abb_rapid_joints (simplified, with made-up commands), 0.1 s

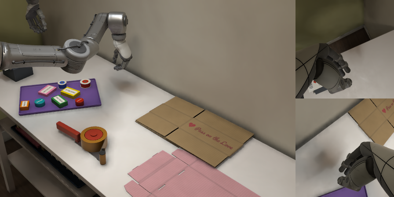R joints 62 37 -43 57 61 -96 113, 788 -317 153, 1 57 -82, -1 -82 -57, 11, tips 16 37 135, 25 64 136, 6 64 135, -11 65 131. L joints 80 36 -71 62 84 -90 131, 794 168 211, -1 -56 -83, -1 -83 56, 13, tips 16 -36 134, 25 -66 135, 7 -65 135, -11 -66 131. Torso joints 777. Base. Camera -537 -1330 1046, 71 45 -55, 54 -84 1
T_ROB_R: MoveAbsJ [62.0,37.4,-42.6,56.7,61.0,-96.1,113.4], v10, fine, tool0;
T_ROB_R: g_MoveTo 11.0;
T_ROB_R: Set_thumb [16.2,36.6,134.5];
T_ROB_R: Set_index [24.5,63.6,136.0];
T_ROB_R: Set_middle [6.4,63.9,135.2];
T_ROB_R: Set_ring [-11.3,64.5,131.4];
T_ROB_L: MoveAbsJ [79.9,35.5,-70.9,62.1,84.4,-89.6,131.2], v10, fine, tool0;
T_ROB_L: g_MoveTo 13.0;
T_ROB_L: Set_thumb [16.2,-36.1,134.0];
T_ROB_L: Set_index [25.3,-65.5,135.1];
T_ROB_L: Set_middle [6.6,-65.1,134.8];
T_ROB_L: Set_ring [-11.2,-65.9,131.4];
Set_torso [777.3];
Set_base [0.0,0.0,0.0];

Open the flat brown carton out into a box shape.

T_ROB_R: MoveAbsJ [62.0,37.5,-42.5,57.0,61.1,-96.1,113.5], v300, fine, tool0;
T_ROB_R: g_MoveTo 11.1;
T_ROB_R: Set_thumb [16.5,36.7,134.5];
T_ROB_R: Set_index [24.5,63.5,136.0];
T_ROB_R: Set_middle [6.4,64.6,135.8];
T_ROB_R: Set_ring [-11.3,64.5,131.5];
T_ROB_L: MoveAbsJ [79.9,35.6,-70.9,62.3,84.4,-89.6,131.3], v300, fine, tool0;
T_ROB_L: Set_thumb [15.8,-36.0,134.0];
T_ROB_L: Set_ring [-11.2,-66.2,131.4];
Set_base [-0.2,-45.3,-1.0];
